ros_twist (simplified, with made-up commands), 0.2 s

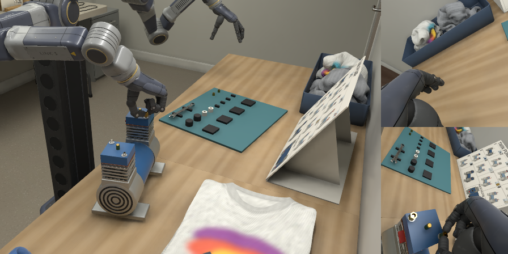R 436 -329 977, 0 1 -100, 51 86 0, 0, tips 17 35 106, 19 56 108, 7 44 70, -10 41 62, -22 40 56. L 374 447 975, 0 0 -100, -97 -26 0, 96, tips 15 12 123, 21 -106 124, 4 -106 125, -13 -107 122, -28 -104 102. Base. Camera 857 -1070 1425, -33 81 -49, 91 40 5

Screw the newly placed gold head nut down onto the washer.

right_twist: {linear: {x: 0.000, y: 0.000, z: 0.000}, angular: {x: 0.00, y: 0.00, z: 0.00}}
right_gripper: {position: 0.002}
right_thumb: {thumb_x: -0.002, thumb_y: -0.040, thumb_z: 0.011}
right_index: {index_x: -0.008, index_y: 0.044, index_z: 0.014}
right_middle: {middle_x: 0.000, middle_y: 0.000, middle_z: 0.000}
right_ring: {ring_x: 0.000, ring_y: 0.000, ring_z: 0.000}
right_little: {little_x: 0.000, little_y: 0.000, little_z: 0.000}
left_twist: {linear: {x: 0.000, y: 0.000, z: 0.000}, angular: {x: 0.00, y: 0.00, z: 0.00}}
left_gripper: {position: 0.096}
left_thumb: {thumb_x: 0.000, thumb_y: 0.000, thumb_z: 0.000}
left_index: {index_x: 0.000, index_y: 0.000, index_z: 0.000}
left_middle: {middle_x: 0.000, middle_y: 0.000, middle_z: 0.000}
left_ring: {ring_x: 0.000, ring_y: 0.000, ring_z: 0.000}
left_little: {little_x: 0.000, little_y: 0.000, little_z: 0.000}
cmd_vel: {linear: {x: 0.000, y: 0.000}, angular: {z: 0.00}}
